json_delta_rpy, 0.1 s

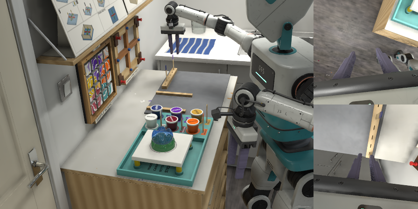R 335 -740 160, -6 -10 -99, 90 -44 -1, 24. L 382 359 176, 10 0 -100, 0 -100 0, 64. Base. Camera 758 1278 953, -13 -87 -48, -98 18 -6

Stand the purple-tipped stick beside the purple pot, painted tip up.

{"right": {"position": {"x": -0.2, "y": -9.5, "z": -4.2}}}
